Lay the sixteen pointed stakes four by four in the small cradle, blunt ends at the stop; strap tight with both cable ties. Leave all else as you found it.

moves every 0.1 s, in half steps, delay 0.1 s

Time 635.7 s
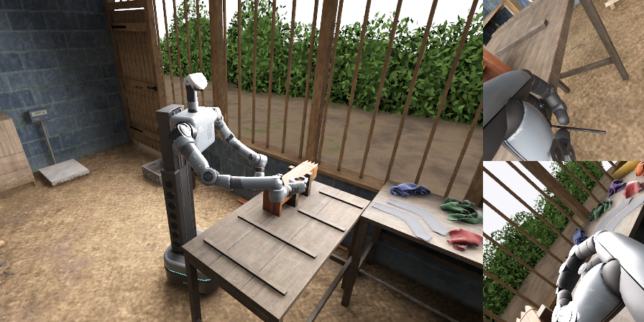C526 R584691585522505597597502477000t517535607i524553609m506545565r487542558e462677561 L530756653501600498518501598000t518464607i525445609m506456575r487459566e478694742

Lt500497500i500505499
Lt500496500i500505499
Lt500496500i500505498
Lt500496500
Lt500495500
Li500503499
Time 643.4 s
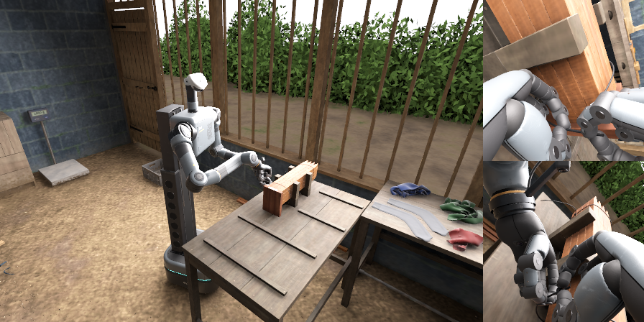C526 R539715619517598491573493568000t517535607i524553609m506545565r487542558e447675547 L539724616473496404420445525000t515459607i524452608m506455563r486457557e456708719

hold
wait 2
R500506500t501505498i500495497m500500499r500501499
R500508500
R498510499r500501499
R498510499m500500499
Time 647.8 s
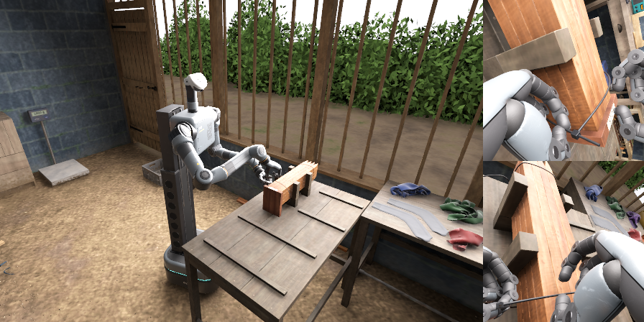C526 R551705609501600499598499518006t517530608i525562609m506544575r487540567e455675552 L540718617483498401421441515000t515459607i524452608m506455563r486457557e454707720

Le502500504
hold
hold
hold
hold
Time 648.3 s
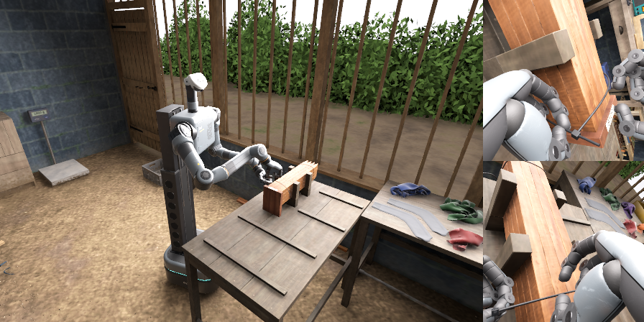C526 R552704608500600500599500513006t517530608i525562609m506544575r487540567e455675552 L540718617484499401420441513000t515459607i524452608m506455563r486457557e454707721

hold
hold
hold
hold
hold
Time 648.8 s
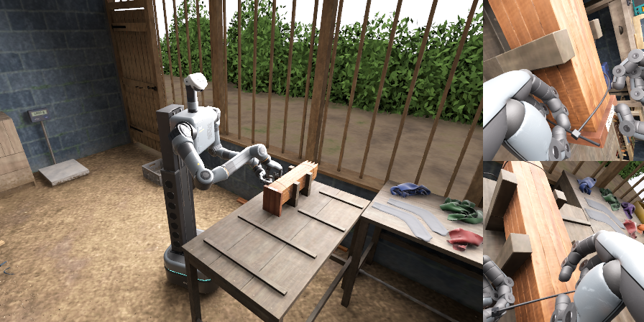C526 R552704608500600500599500513006t517530608i525562609m506544575r487540567e455675552 L540718617484499401420441513000t515459607i524452608m506455563r486457557e454707721

hold
hold
hold
hold
hold
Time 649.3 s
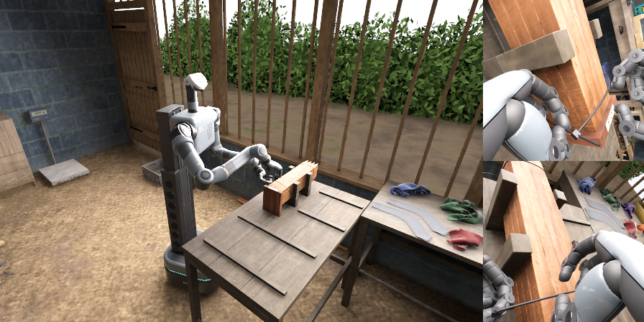C526 R552704608500600500599500513006t517530608i525562609m506544575r487540567e455675552 L540718617484499401420441513000t515459607i524452608m506455563r486457557e454707721

hold
hold
hold
hold
hold
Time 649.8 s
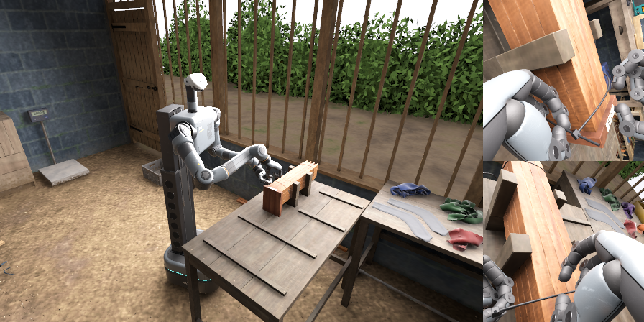C526 R552704608500600500599500513006t517530608i525562609m506544575r487540567e455675552 L540718617484499401420441513000t515459607i524452608m506455563r486457557e454707721

hold
hold
hold
hold
hold
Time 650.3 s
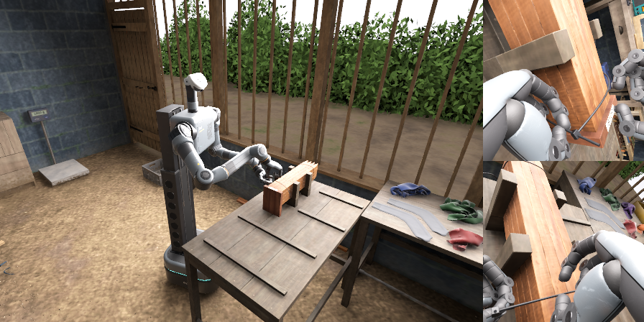C526 R552704608500600500599500513006t517530608i525562609m506544575r487540567e455675552 L540718617484499401420441513000t515459607i524452608m506455563r486457557e454707721

hold
hold
hold
hold
hold
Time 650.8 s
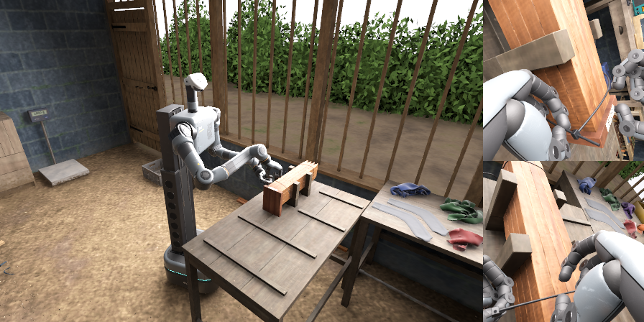C526 R552704608500600500599500513006t517530608i525562609m506544575r487540567e455675552 L540718617484499401420441513000t515459607i524452608m506455563r486457557e454707721

hold
hold
hold
hold
hold
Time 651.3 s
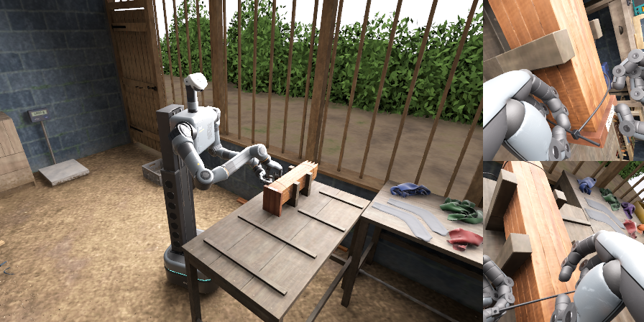C526 R552704608500600500599500513006t517530608i525562609m506544575r487540567e455675552 L540718617484499401420441513000t515459607i524452608m506455563r486457557e454707721

hold
hold
hold
hold
hold
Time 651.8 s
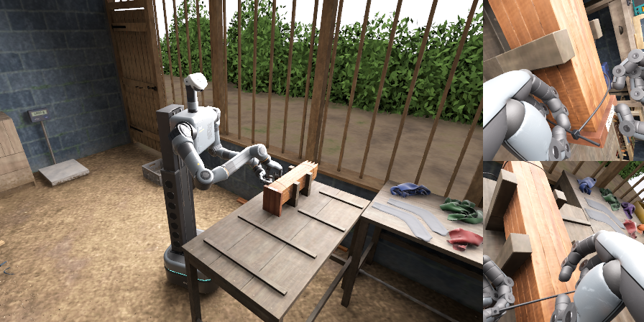C526 R552704608500600500599500513006t517530608i525562609m506544575r487540567e455675552 L540718617484499401420441513000t515459607i524452608m506455563r486457557e454707721

hold
hold
hold
hold
hold
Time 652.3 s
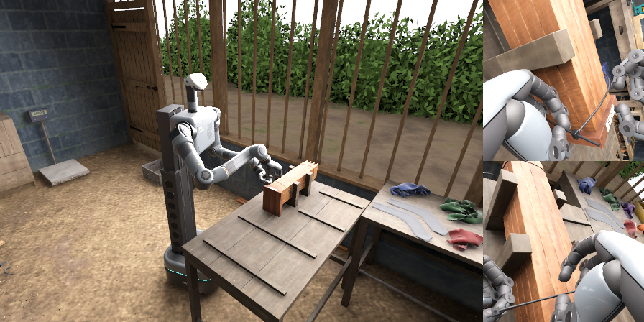C526 R552704608500600500599500513006t517530608i525562609m506544575r487540567e455675552 L540718617484499401420441513000t515459607i524452608m506455563r486457557e454707721

hold
hold
hold
hold
hold
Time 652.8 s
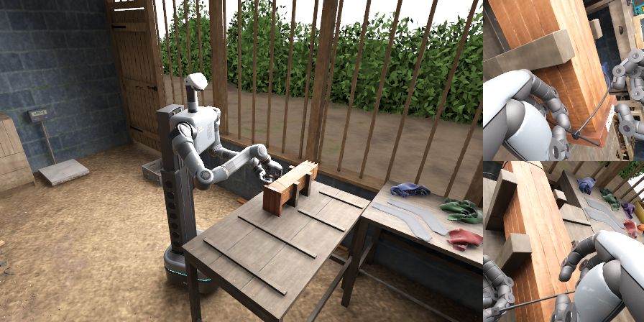C526 R552704608500600500599500513006t517530608i525562609m506544575r487540567e455675552 L540718617484499401420441513000t515459607i524452608m506455563r486457557e454707721

hold
hold
hold
R497506501497506498500
R496512499496510495500
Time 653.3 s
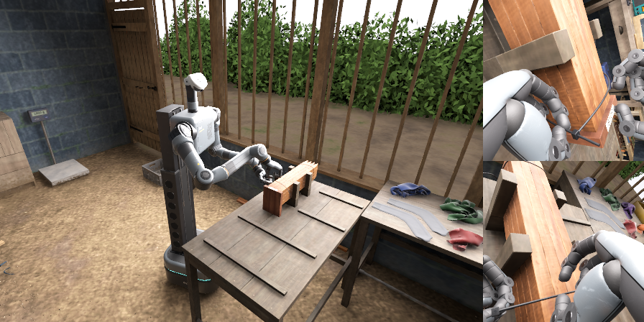C526 R552704608500600500599500513006t517530608i525562609m506544575r487540567e455675552 L540718617484499401420441513000t515459607i524452608m506455563r486457557e454707721

R494518501494514491500
R493522503492516490500
R493520503493514493500
R496516502496510495500
R500508500498506496500
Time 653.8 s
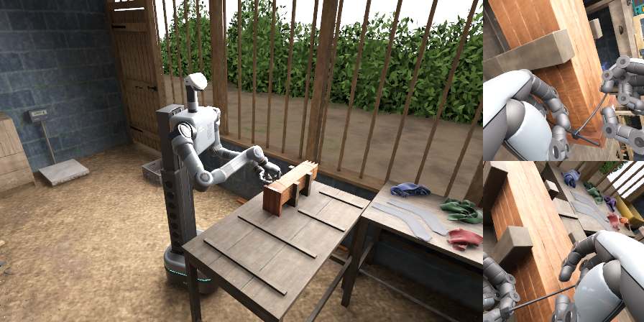C526 R550709608507600494600493501006t517530608i525562609m506544575r487540567e453679554 L540718617484499401420441514000t515459607i524452608m506455563r486457557e454707721

R500502500
hold
hold
Rt500503500i500497500
Rt500505500i499495500
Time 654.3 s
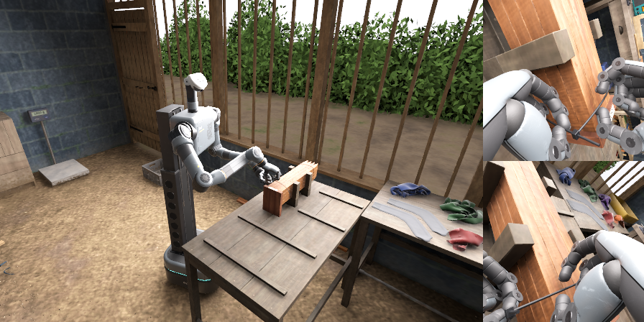C526 R550710608508599493600492498006t517530608i525562609m506544575r487540567e453680555 L540718617484499401420441513000t515459607i524452608m506455563r486457557e454707721

Ri499495500
Rt500504500i499495500
Ri499495500
Rt500503500i499495500
Rt500503499i499495499
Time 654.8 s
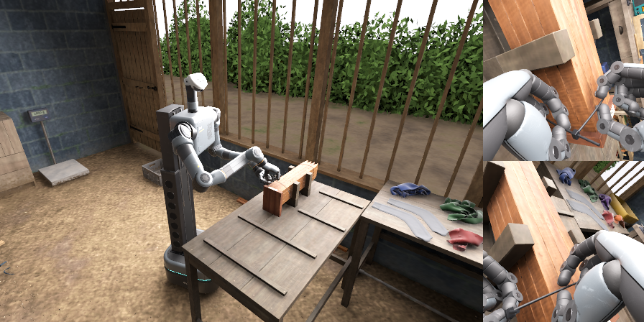C526 R550710608508599493600492498000t517535608i525555609m506544575r487540567e453680555 L540718617484499401420441513000t515459607i524452608m506455563r486457557e454707721

Rt500504500i499495499
Rt500505499i499495498
hold
Rt501502499i500499499
Rt501503498i500497498m500500499
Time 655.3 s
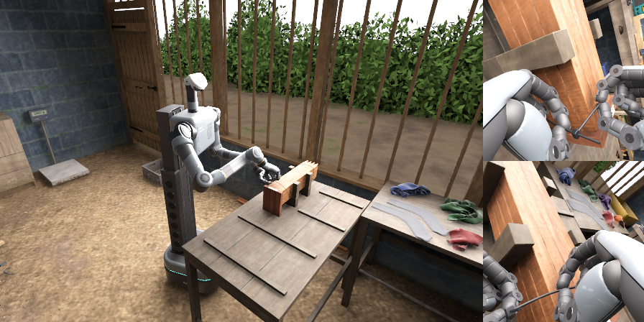C526 R550710608508599493600492498000t516539608i524550609m506544575r487540567e453680555 L540718617484499401420441514000t515459607i524452608m506455563r486457557e454707721

Rt502506497i500494497m500500497r500500497
Rt502508496i500492495
Rm500500497r500500497
Rt502508496m500500497r500500497
Rm500500497r500500497
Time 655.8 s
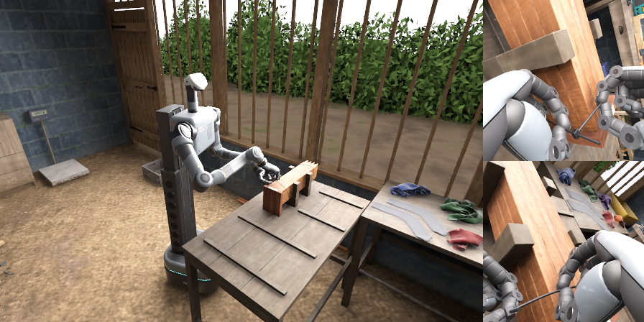C526 R550710608508599493600492498000t516540607i524548608m506544572r487540564e453680555 L540718617484499401420441514000t515459607i524452608m506455563r486457557e454707721

Rm500500497r500500497
Rm500500497r500500497
Rm500500497
Rm500500497r500501497
Rm500500497
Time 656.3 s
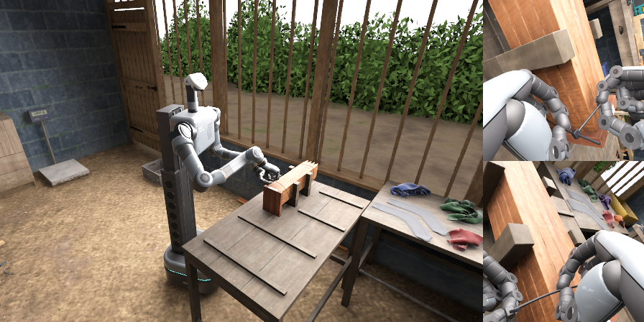C526 R550710608508599493600492498000t516540607i524548608m506544567r487540559e453680555 L540718617484499401420441514000t515459607i524452608m506455563r486457557e454707721

Lt503497498i500502497m500501502r500501502
Rm500501498r500501499 Lt503505500i501493500m500500506r500502506
Lt502510501i501487501m500501510r500501506
Rr500501499 Lt502511501i501486501m500500509r500501506
Lt501510501i501489501r500501505
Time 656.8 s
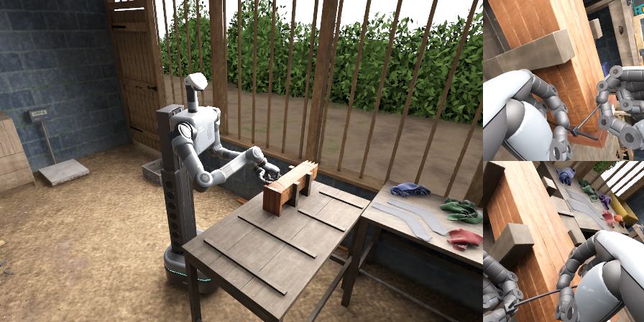C526 R550710608508599493600492498000t516540607i524548608m506545563r487542557e453680555 L540718617484499401420441514000t517463607i525446608m506456569r487459561e454707721

Rr500501500 Lt500504500i500496500m500500502
Lt500501500r500500502
Lt500499500i500502500
L500498500t500499500
hold
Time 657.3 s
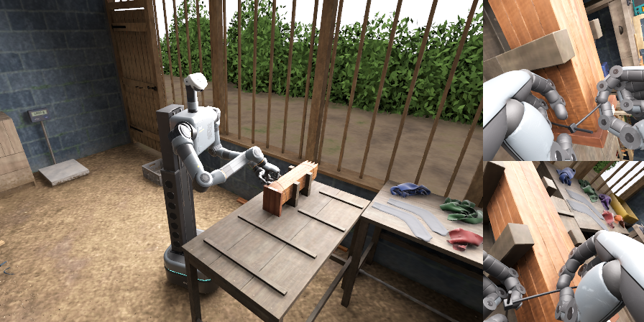C526 R550710608508599493600492498000t516540607i524548608m506545563r486543556e453680555 L540718617484499401420441513008t518470607i525437609m506456575r487460566e454707721

hold
L501500503
L502500518
L504498534498500496500
L503490528497502486500
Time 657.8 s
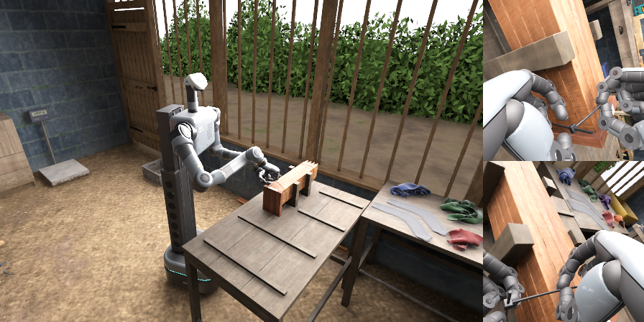C526 R550710608508599493600492498000t516540607i524548608m506545563r486543556e453680555 L540718618484499401420441513006t518470607i525438609m506456575r487460567e454707722

L499482516496504473500
L496478507495506468500
L496478502495506468500
L498476503494506469500
L498478503496506471500
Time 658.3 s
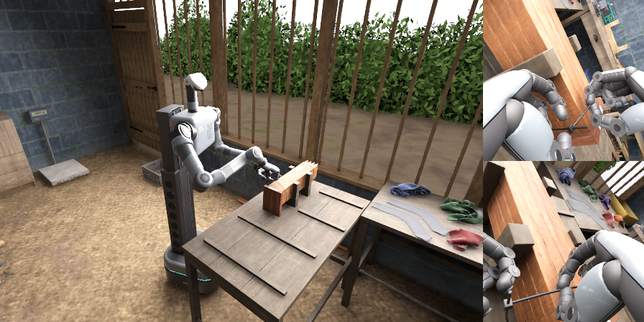C526 R550710608508599493600492498000t516540607i524548608m506545563r486543556e453680555 L540713623480499402410461519006t518470607i525438609m506456575r487460567e456704731

L498484503497504479500
L499488502498504484500
L497494501498502492500
hold
hold
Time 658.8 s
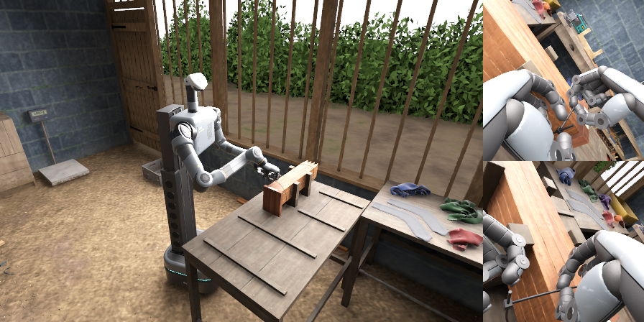C526 R550710608508599493600492498000t516540607i524548608m506545563r486543556e453680555 L540709623477501403405479523006t518470607i525438609m506456575r487460567e462701737

hold
L500502500495498504500
L502504501491498511500
L503504502484496516500
L503504502481494518500
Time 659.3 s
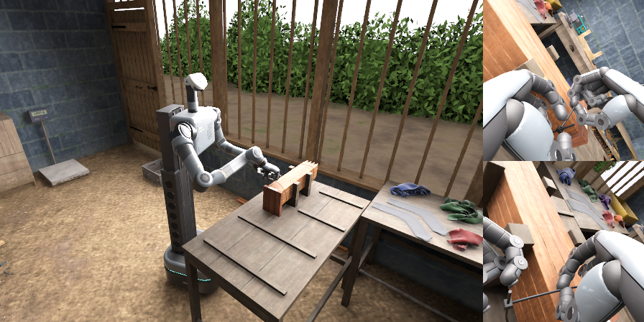C526 R550710608508599493600492498000t516540607i524548608m506545563r486543556e453680555 L540709623478496403405476523006t518470607i525438609m506456575r487460567e462701738

L503506502479492520500
L503506499479492520500e498502496
L497500486487496513500
L495496475494498506500
L496496481
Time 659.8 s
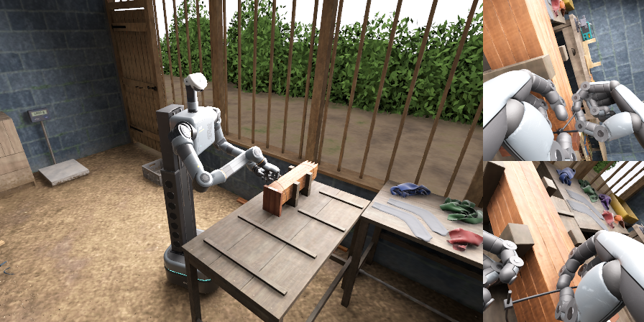C526 R550710608508599493600492498000t516540607i524548608m506545563r486543556e453680555 L540710623485476404409465522006t518470607i525438609m506456575r487460567e462701737

L500498493
hold
hold
Lt500499500i500502500
Lt500496500i500505500
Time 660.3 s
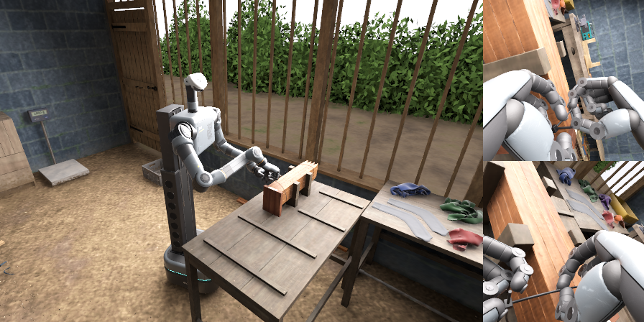C526 R550710608508599493600492498000t516540607i524548608m506545563r486543556e453680555 L540709620486476404409465522006t518470607i525438609m506456575r487460567e462702735

hold
Lt500496500i500505500
Lt500497500i500505500
Lt500497500i500505500
Lt500497500i500505500
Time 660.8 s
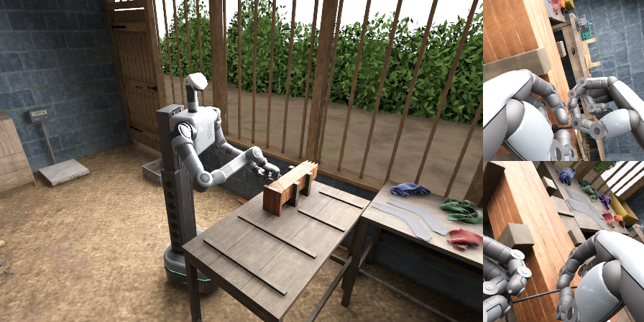C526 R550710608508599493600492498000t516540607i524548608m506545563r486543556e453680555 L540709620486476404409465522000t518465608i525445609m506456575r487460567e462702735

Lt500496500i500504500
Lt500496500i500505499
Lt500495500i500505499
hold
Lt500495499
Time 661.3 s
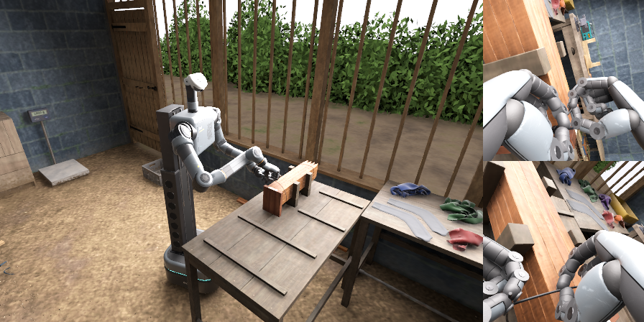C526 R550710608508599493600492498000t516540607i524548608m506545563r486543556e453680555 L540709620486476404409465522000t517461608i524450609m506456575r487460567e462702735

Lt500498498i500502498
Lt501495497i500505496m500500499r500500499
R502500497 L496502502499504494500t501492495i499508494m500500497r500500497
R503500495502500501500 L493498503497506486500t501491495i499509494e516494508
R506500494e505492496 L492494504494508477500m500500497r500500497e479514474
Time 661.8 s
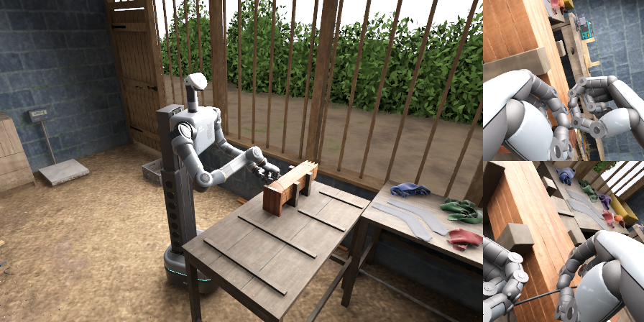C526 R550710608508599493600492498000t516540607i524548608m506545563r486543556e453680555 L540709620484475404409466523000t517460608i524451609m506456574r487460565e463702736

R509500494501500503500 L491492506490510472500m500500497r500500497e451528443
R507502493 L486492507489510466500t503492496m500500497r500500497e458524441
R508502491503500502500 L484494509488510463500m500500497r500500497
R512502489503500502500 L484494509489512466500m500500497r500500497
R515502488502500504500 L486494510491512467500m500500497
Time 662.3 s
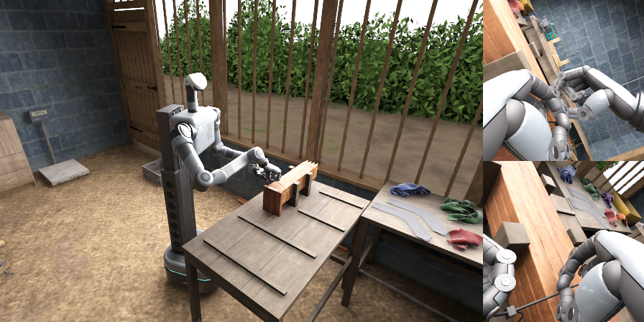C526 R552710607506600495600494498000t515540607i524548608m506545563r486543556e454679555 L536708622470474408406494533000t515459607i524451609m506456569r487460561e456706724

R515500488 L487494508492512466500m500500497r500499498e513504480
R514500486503500502500 L484496509490512464500m500500497r500499498e528500495
R516502484503500502500 L484498509490512464500e531498497
R516502484502500504500 L486498510492510466500m500499498r500499499
R514502486502500504500 L486498507492510466500
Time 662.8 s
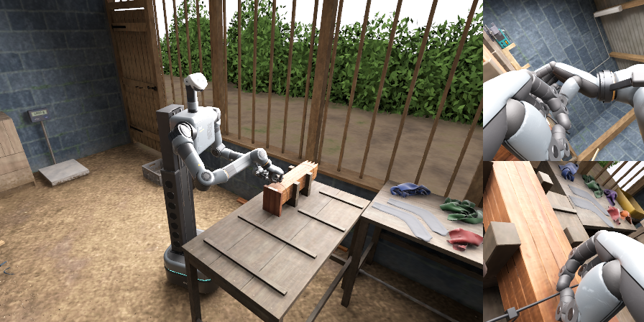C526 R555711604504600497600496499000t515540607i524548608m506545563r486543556e455678555 L532706624452478415413527542000t514457607i524451609m506456564r487459557e460707719

R514500486 L484502509495510465500r500498499
R513500487503500502500 L486502510495510465500t504495497e533494501
R512500489 L486502510495510465500e535494502
R512500489 L488504511495510465500e529494496
R509498489502500501500 L489504509495508468500e523496494
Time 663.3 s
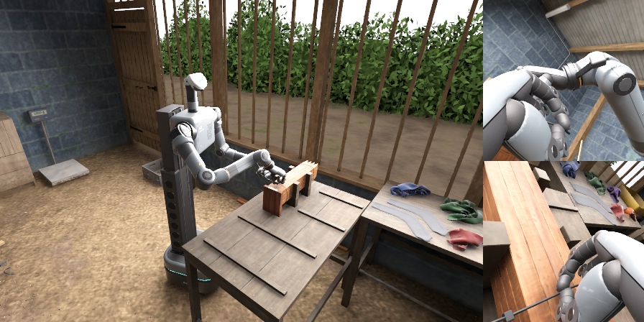C526 R558712602501600499600499499000t515539607i524548608m506545563r486543556e457677555 L529707626440490421431556546000t514456606i524451609m506455563r486457556e468706716

R507498490 L489502505496506473500
R506498492 L491502503498504482500
L493502503499504490500
hold
hold
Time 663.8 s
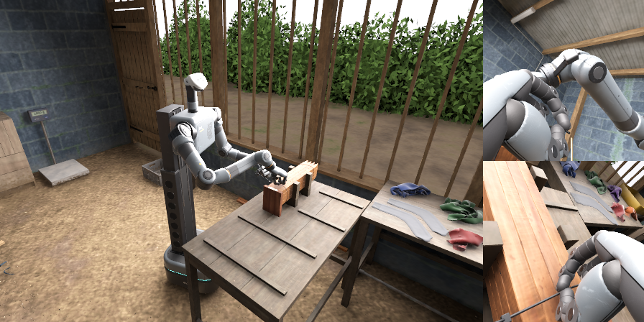C526 R559712601501600500600499499000t515540607i524548608m506545563r486543556e457676555 L527708627435499424446571546000t514456606i524451609m506455563r486457556e472706715

hold
R500500500 L497500501
hold
hold
hold
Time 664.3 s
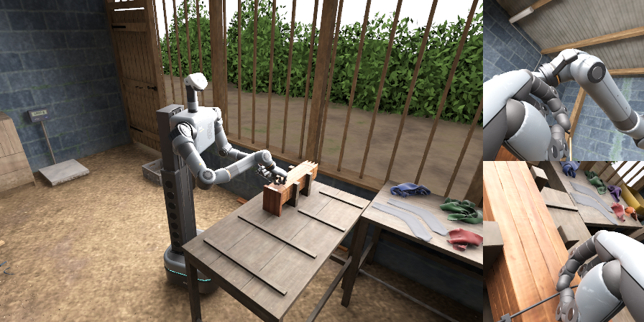C526 R559712601501600500600499499000t515540607i524548608m506545563r486543556e457676555 L527708628434499424447571546000t514457606i524451609m506455563r486457556e472706715

hold
R499496497t503504498i500499498m500499503r500499502
R502496497t503497500i501508500m500498507r500497506
R502498497t502492500i501513500m500500507r500499507
Rt502491500i501514501m500499508r500499506
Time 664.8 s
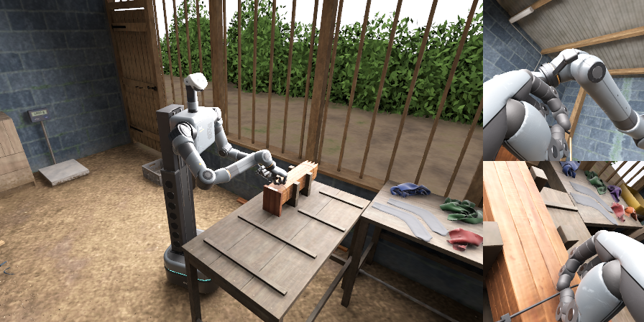C526 R560712601501600500600499499000t516539607i524550608m506544566r487542559e457676555 L527708628435499424447571546000t514457606i524451609m506455563r486457556e472706715

Rt500493500i501508501m500500506r500500505
hold
Rt500499500
hold
hold
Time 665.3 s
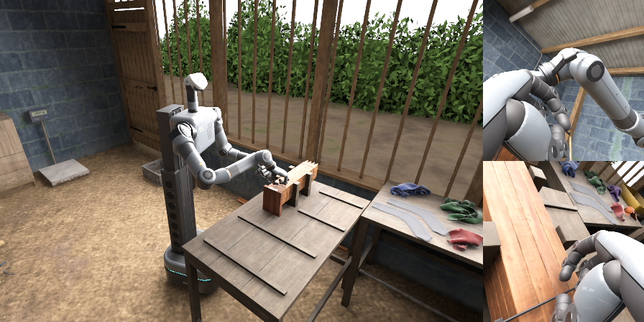C526 R560712601501600500600499499006t517530607i525562609m506544575r487541566e457676555 L527708628434500425447571546000t514457606i524452609m506455563r486457556e472706715

hold
hold
R500494500 L499498502
R499476502
R497458501499498502500 L500500500501500498500
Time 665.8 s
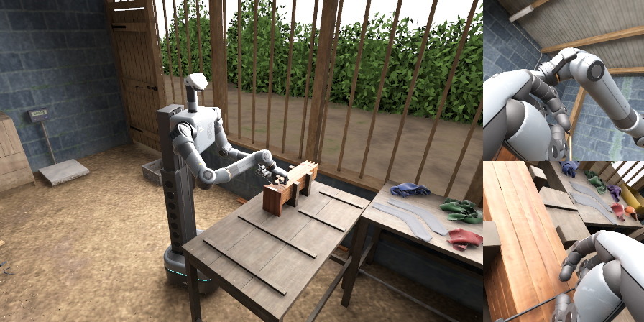C526 R560711601501600500600499499006t517530607i525562609m506544575r487541566e458676555 L527708628434500425447571547000t514457606i524452609m506455563r486457556e472706715

R493462507496486499500 L500506500502500489500
R488474514495472497500 L500514500505500482500
R486486514493464496500 L501522498508502470500
R484490513493464496500 L501526498512504460500
R484494516493464496500 L501530498513502456500
